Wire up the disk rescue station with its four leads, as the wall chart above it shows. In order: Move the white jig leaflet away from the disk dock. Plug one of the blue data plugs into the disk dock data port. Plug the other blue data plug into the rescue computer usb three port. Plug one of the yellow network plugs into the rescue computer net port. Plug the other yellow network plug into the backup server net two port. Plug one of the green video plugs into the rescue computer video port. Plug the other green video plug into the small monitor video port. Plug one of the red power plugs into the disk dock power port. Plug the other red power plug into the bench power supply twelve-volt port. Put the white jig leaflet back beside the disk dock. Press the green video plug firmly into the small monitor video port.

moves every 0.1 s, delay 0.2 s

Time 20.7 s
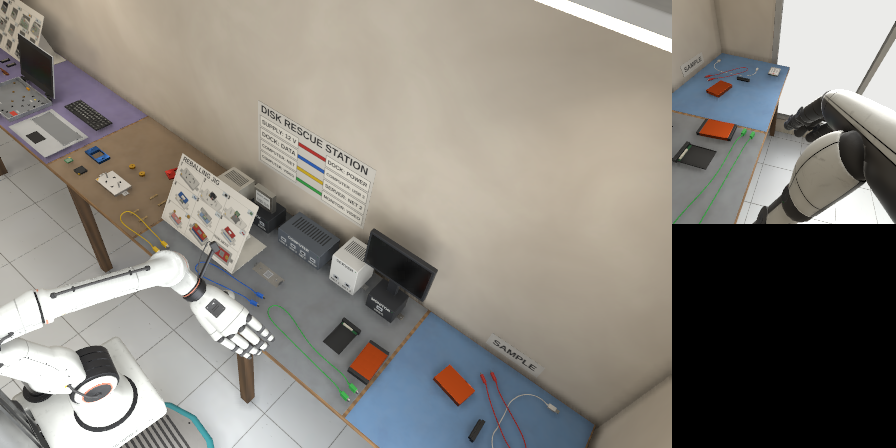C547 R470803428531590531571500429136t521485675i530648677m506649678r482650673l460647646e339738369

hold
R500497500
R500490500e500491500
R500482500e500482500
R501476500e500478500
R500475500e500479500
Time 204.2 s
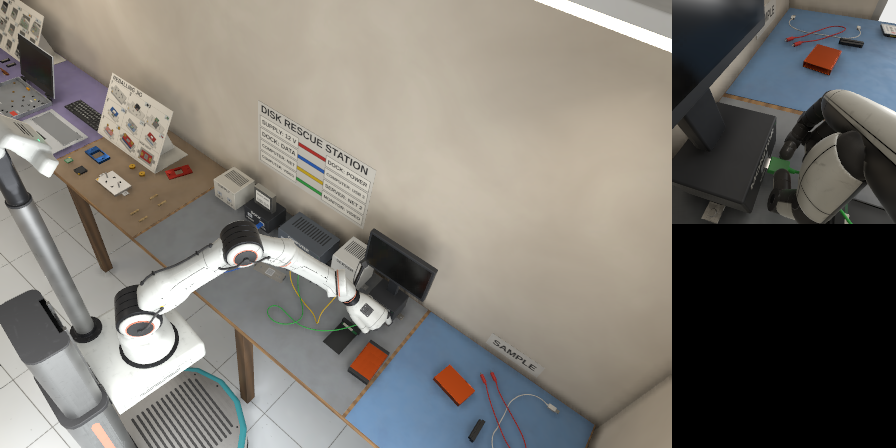C547 R577881488523588543573513433006t522545655i526580657m509564589r486562579l468560572e463752456

R503498506498504497500
R504498506502503501500
R505498507502502502500
R505497507500502500500
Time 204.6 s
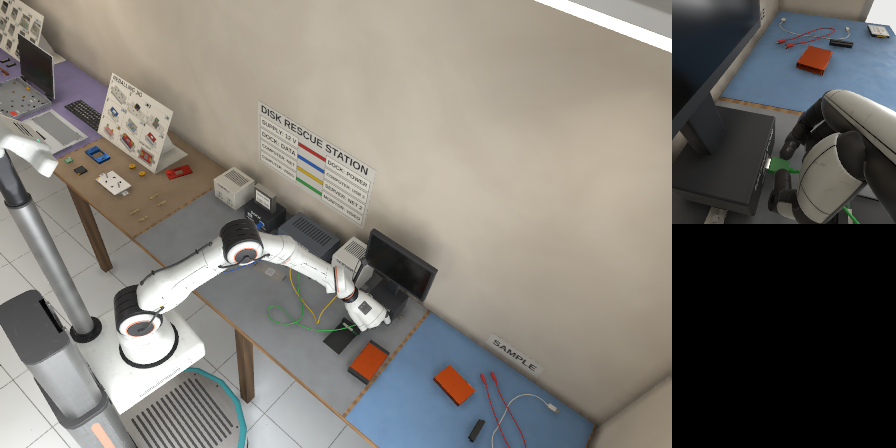C547 R577881489527588540569511428006t520545655i526580657m509564589r486562579l468560572e463753458

hold
Rt511529484i506473481
hold
R502498504
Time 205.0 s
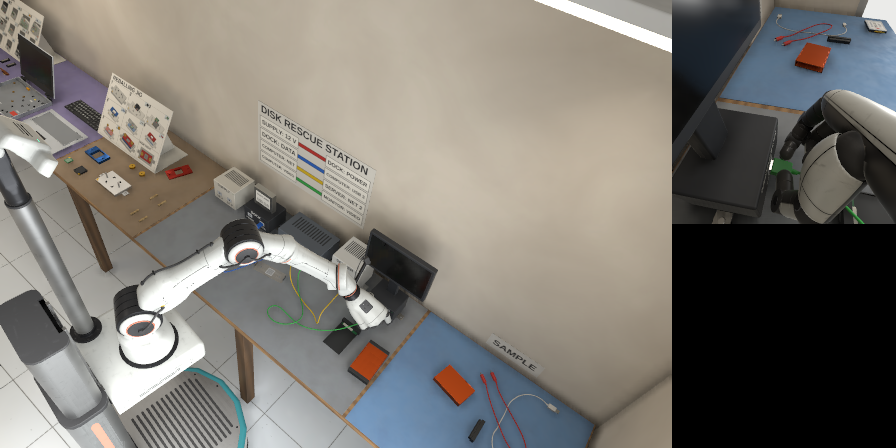C547 R578881490527588539567512427006t519545655i526580657m509564589r486562579l468560572e463753459

hold
R501499502500496499500
R500499499500492499500
R499499498501494500500
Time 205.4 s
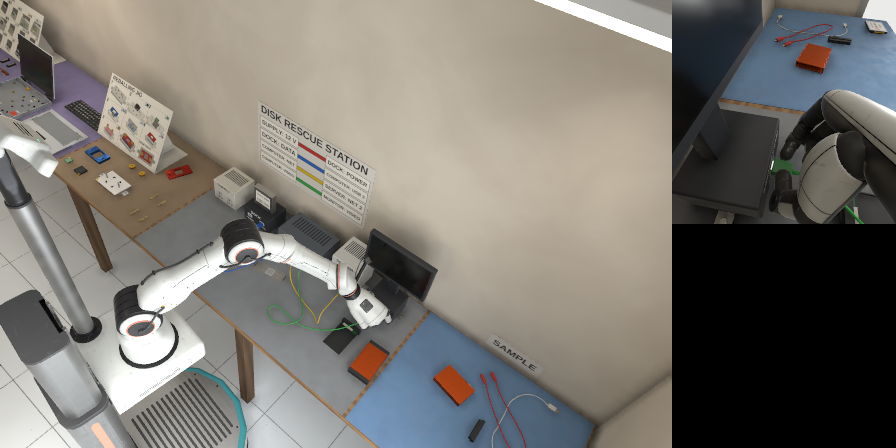C547 R578881490527588540568512428006t521545655i526580657m509564589r486562579l468560572e463753458

R499499498i506474482
R498499498
hold
R499499499
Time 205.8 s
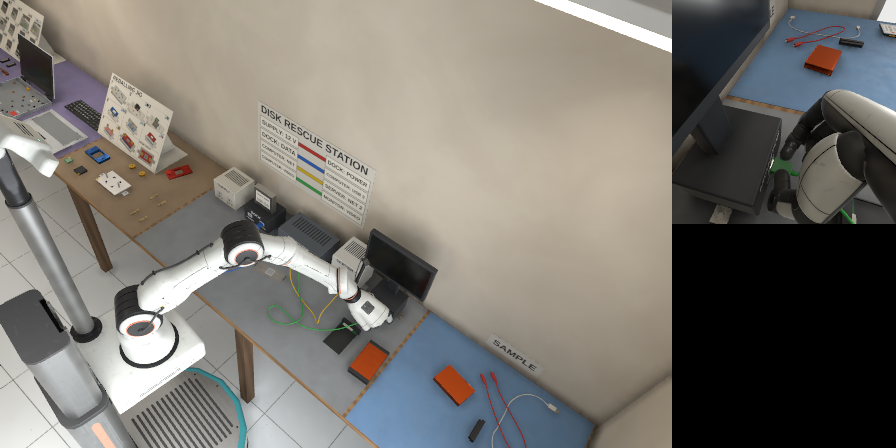C547 R578881490524588542573512433006t523544656i526580657m509564589r486562579l468560572e463752457

hold
hold
hold
R499499498
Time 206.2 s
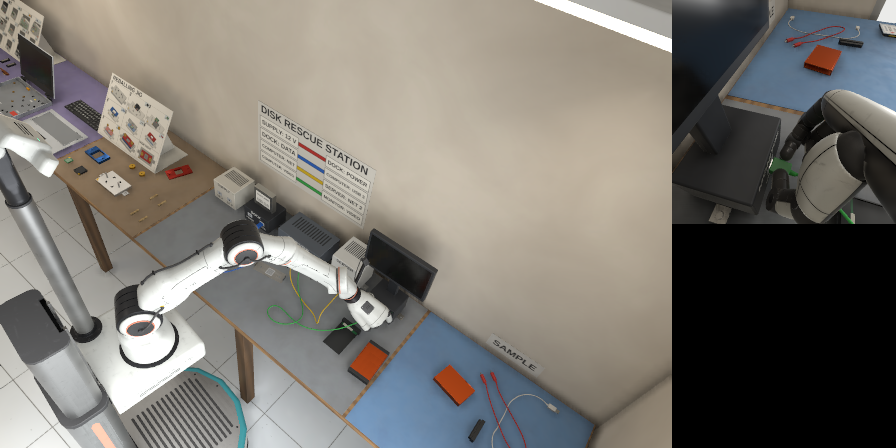C547 R577881490524588542573512433006t524544656i526579657m509564589r486562579l468560572e463752457

Rt506531482i505475483
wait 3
R499499499t503517492i502487492
R500499500t499500500i500499500
Rt500499500i500501500
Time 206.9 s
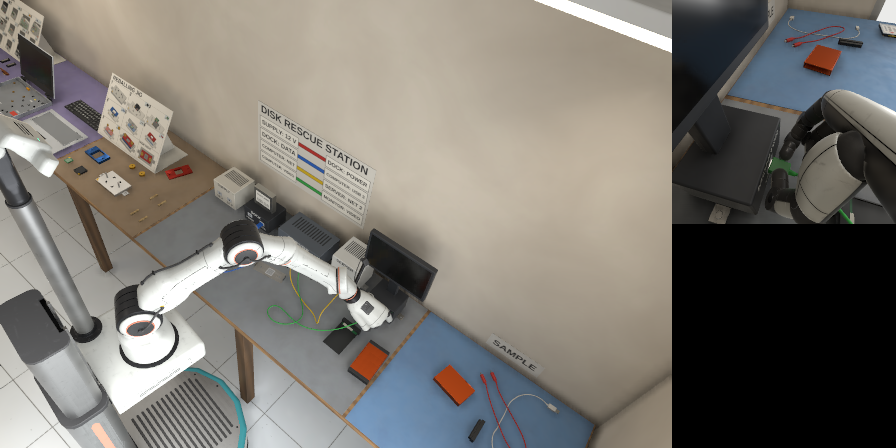C547 R577881489524588542573512433006t525544656i527579657m509564589r486562579l468560572e463752457

Rt500498500i499502500
R499499500t500497500i499503500
R499498500t500497500i500503500
R499497500t500494499i499511500m500498506r500498505l501498505
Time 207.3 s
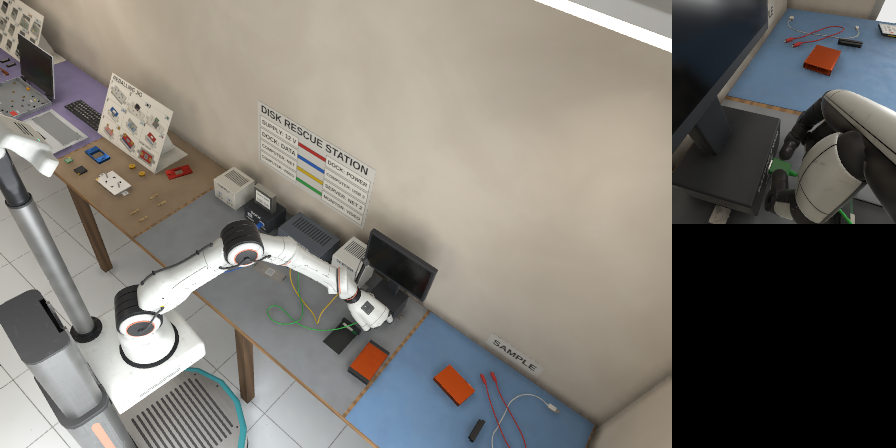C547 R578881489524588542573512433009t525542656i526581657m509564589r486562579l468560572e463752457

R499495500t499492499i498514500m500497510l500498504
R497491498501501499500t499496499m500498511r500497509l500499506
R495486496502503499500t499500499m500500509r500500506l501499503
R491480495503504499500t500502499m500501506r500501505l502497505
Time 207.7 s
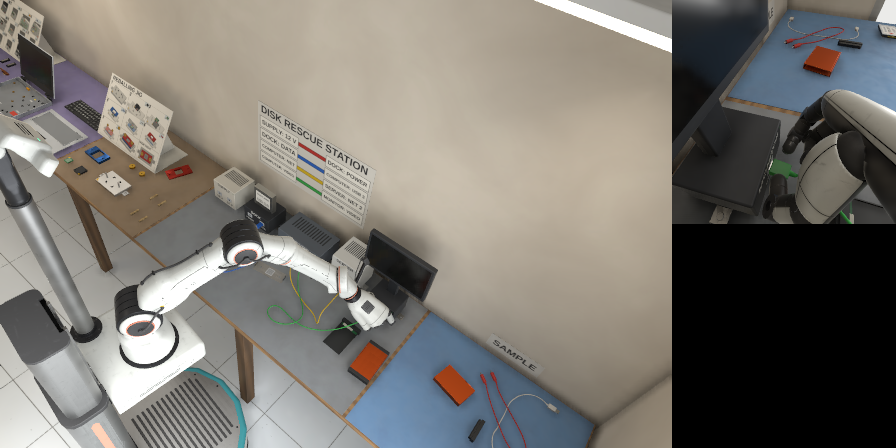C547 R577879489525587542573512432022t524535655i525595657m509561599r486559585l468558577e462751456

R486477495503505499500i499501500r500500503l502498504
R479479496504506499500t500501500l501498504
R471484499505507499500m500500501r500499502l500500503
R464488502505508499500r500499502
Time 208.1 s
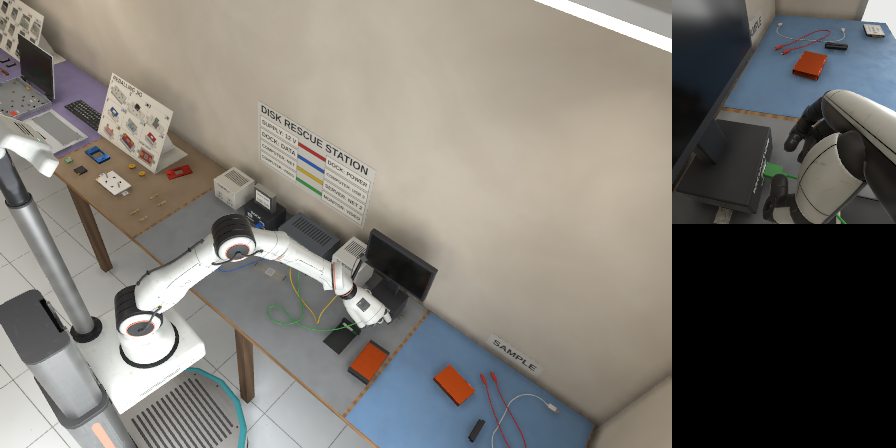C547 R572870487530584545567515428021t524537654i524596657m509562605r486559591l470555582e455743455

R459487503506508499500
R454486504507509498500r500499501
R451486505507510498500r500499501
R451486510507510499500
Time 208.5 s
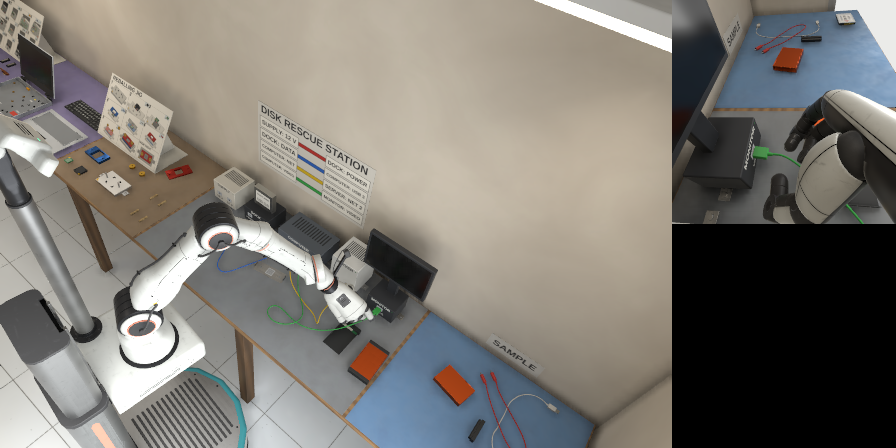C547 R556863488538579548558520421021t524537655i524596657m509562605r486558593l469555584e444732454

R454485515507510499500
R455486521507510499500
R456486525507510499500
R461487526507509499500
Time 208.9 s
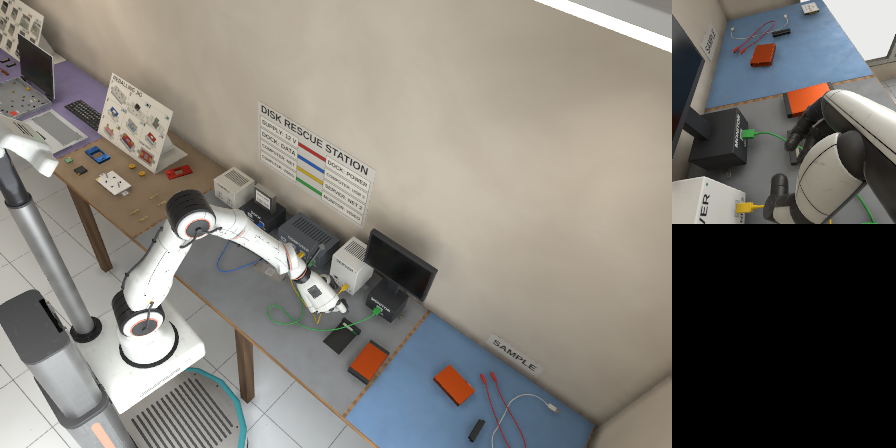C547 R536856494549572549545527415021t524537655i524597657m509562605r486557594l469555584e430724455

R467489524506507499500
R476492519505505499500
R486495512503503500500
R493497506
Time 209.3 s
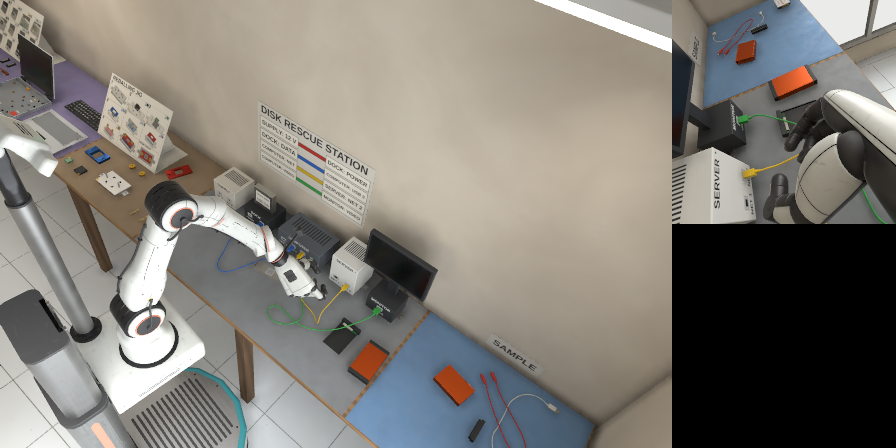C547 R522851504557567548535533412021t524537655i524597657m509562605r486557594l469555584e421721457

hold
R500500499
hold
hold
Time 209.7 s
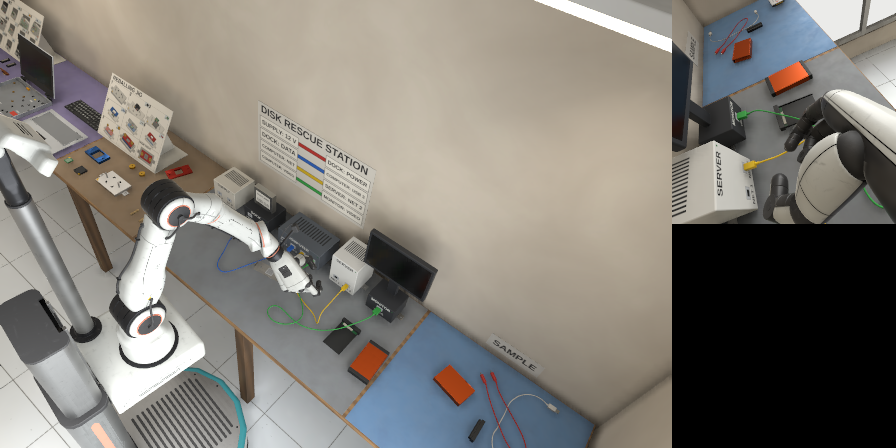C547 R520850505557567548534534412021t524537655i524597657m509562605r486557594l469555584e420721457

hold
B500498500
B501495500
B502489500
B502483500
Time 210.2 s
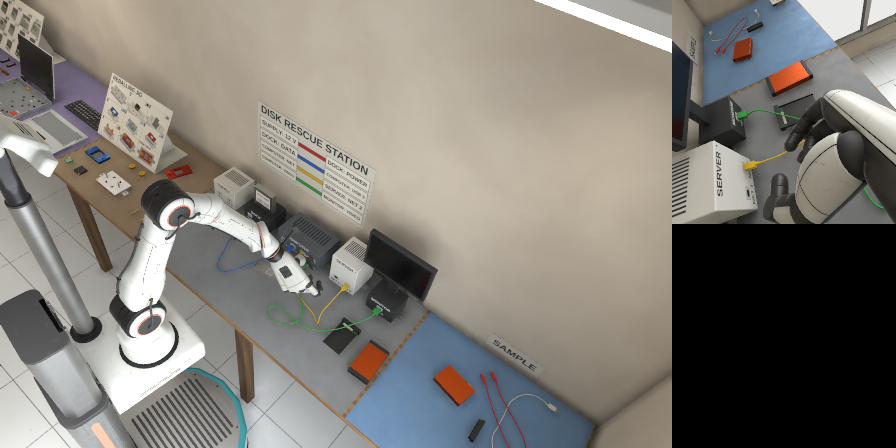C547 R521850505557567548534534412021t524537655i524597657m509562605r486557594l469555584e420721457

B502478500
B503472500
B505467500
B505462500
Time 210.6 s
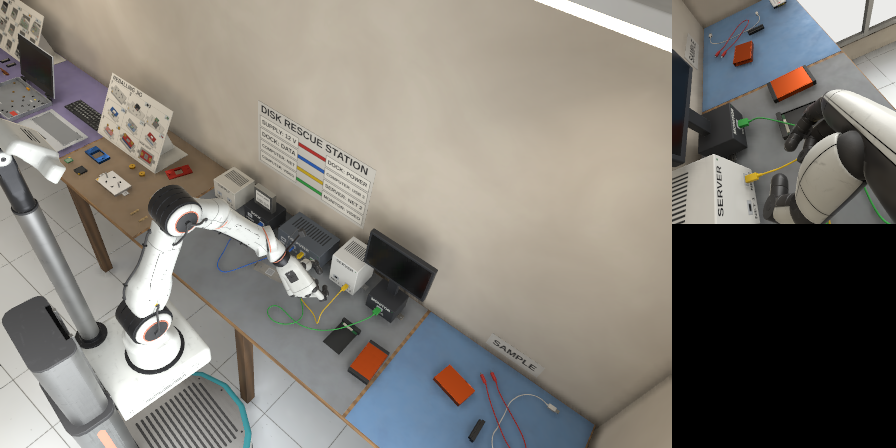C547 R528850499557567548534534412021t524537655i524597657m509562605r486557594l469555584e428721450

B506456500
B506453500
B507449500
B507445500
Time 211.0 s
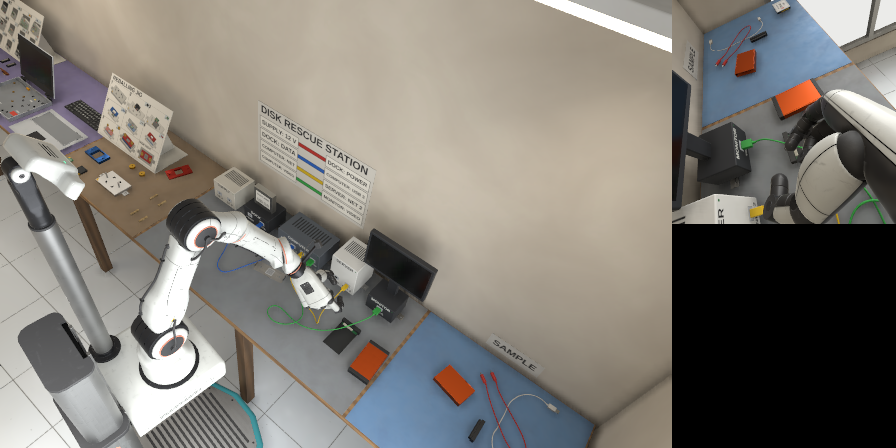C547 R543850487557567548534534412021t524537655i524597657m509562605r486557594l469555584e442721439

B507441499
B508438499
B508434500
B508433500
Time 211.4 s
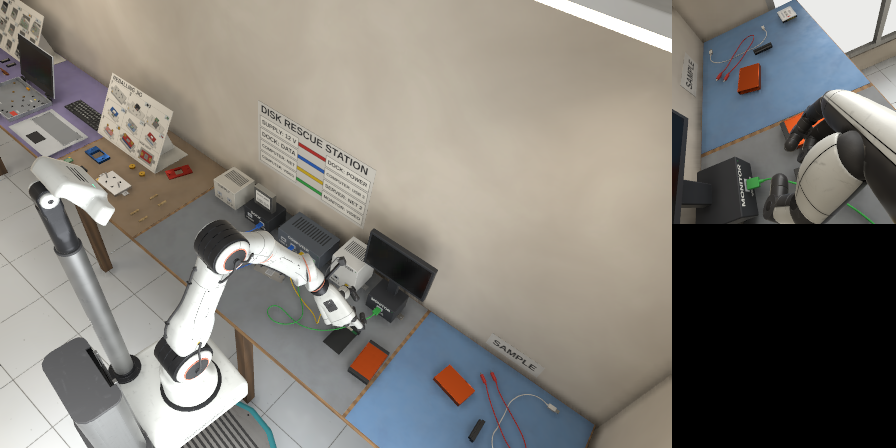C547 R563850470557567548534534412021t524537655i524597657m509562605r486557594l469555584e462721422

B509430500
B509430500
B509428500
B509428500
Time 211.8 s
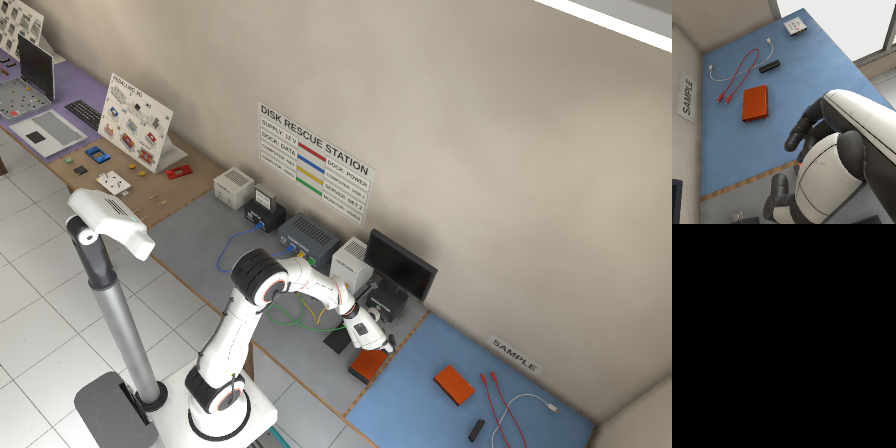C547 R586850451557567548534534412021t524537655i524597657m509562605r486557594l469555584e486721402

B510428500
B509429500
B509428500
B509430500
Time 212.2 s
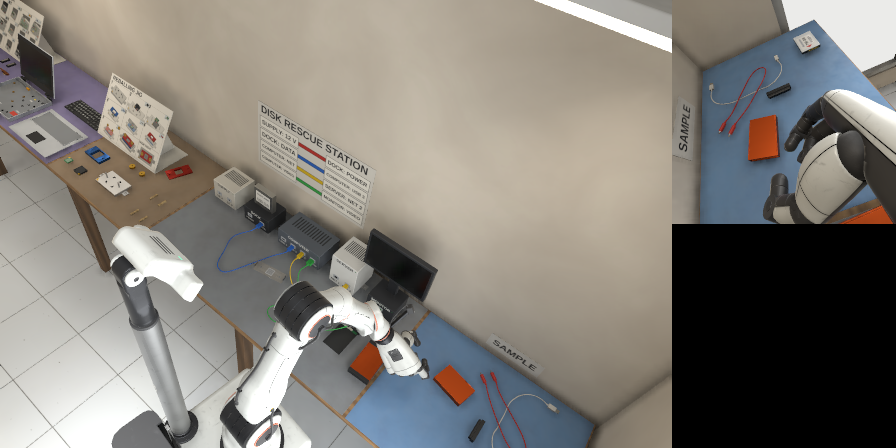C547 R611851430557567548534534412021t524537655i524597657m509562605r486557594l469555584e511721382

B509432500
B509434500
B508436499
B508439499
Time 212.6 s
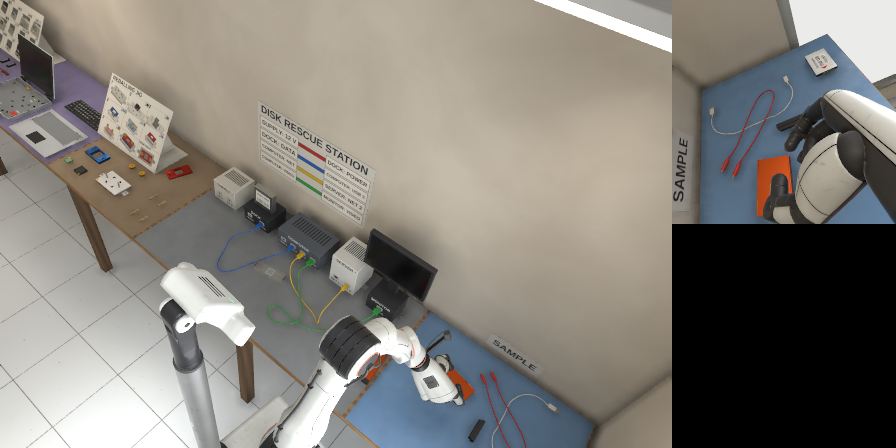C547 R632850413557567548534534412021t524537655i524597657m509562605r486557594l469555584e529721367

B507443500
B506448500
B506450500
B506454500
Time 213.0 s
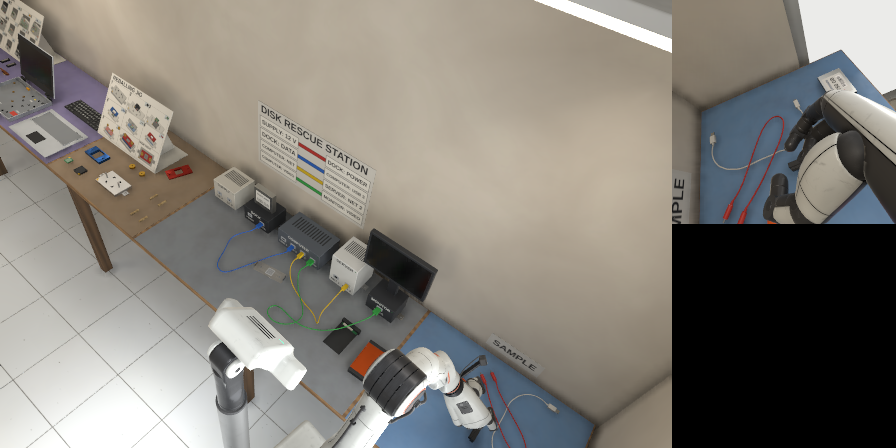C547 R654851394557567548534534412021t524537655i524597657m509562605r486557594l469555584e554721346

B505460500
B505465500
B504470500
R499499500500501500500 B503476500
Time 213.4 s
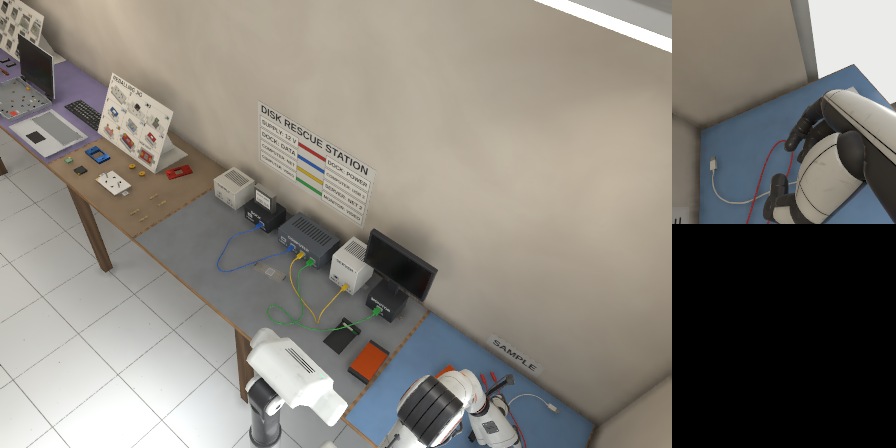C547 R669850382557567548534534412021t524537655i524597657m509562605r486557594l469555584e568721335

B502481500
B502486500
B501492500
hold
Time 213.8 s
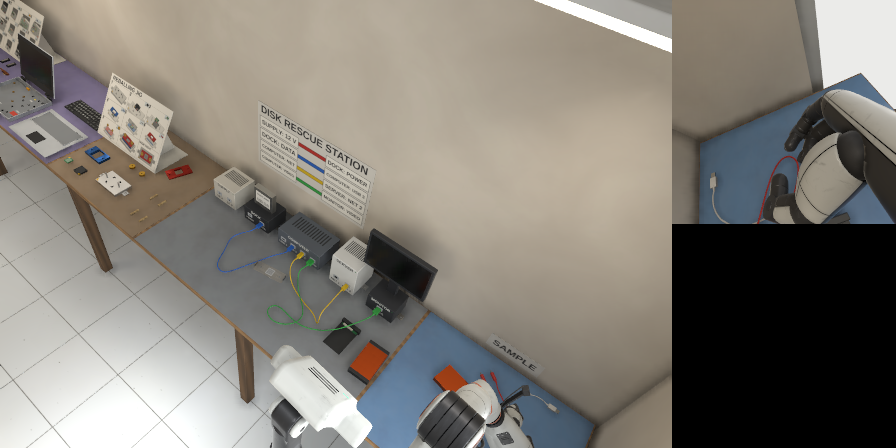C547 R676850377557567548533534412021t524537655i524597657m509562605r486557594l469555584e575721329

hold
hold
hold
R497501502499497500500
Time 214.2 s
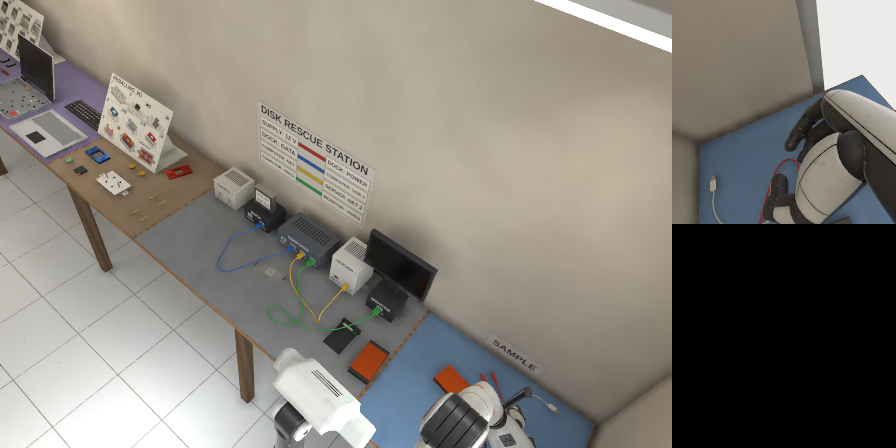C547 R676850377557567548533534412021t524537655i524597657m509562605r486557594l469555584e575721329

R494503505497494500500
R491506508495491500500
R489508510494488500500
R487509513493486500500
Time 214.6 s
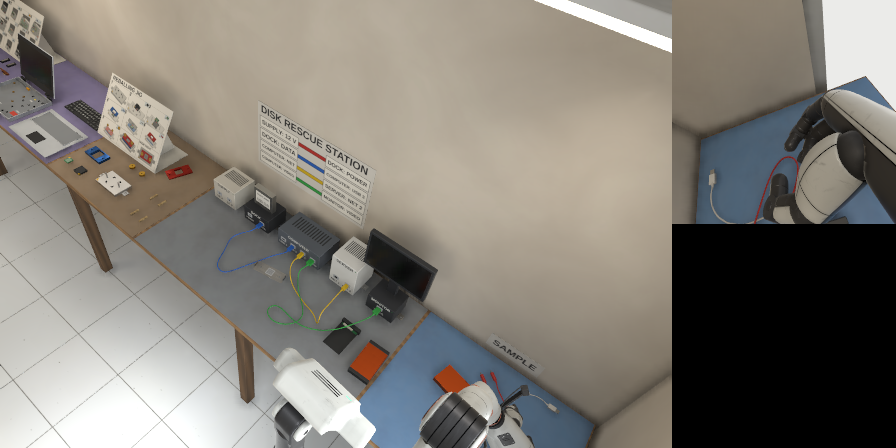C547 R674852379553569549541530414021t524537655i524597657m509562605r486557594l469555584e575721330

R486510515493484499500
R488510517493484499500
R490511518492484500500
R494510520492484500500
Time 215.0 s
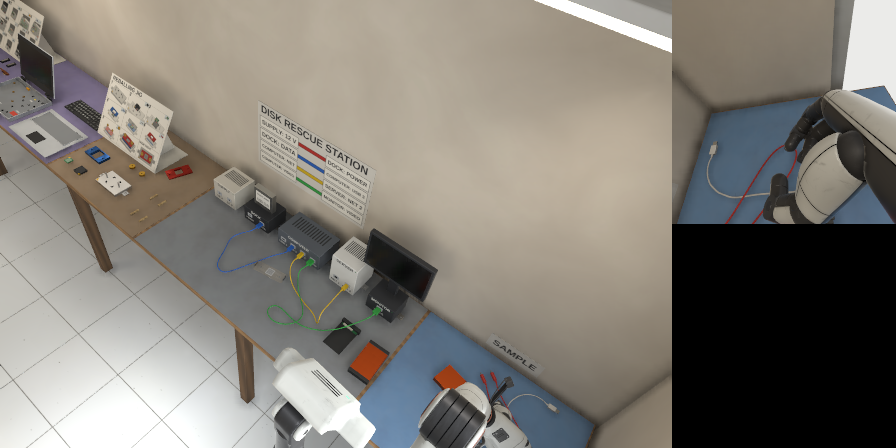C547 R667857386542574552560521423021t524537655i524597657m509562605r486557594l469555584e575722332

R498510521492483500500
R501509522492483500500
R504508523493484500500
R505508523493483500500
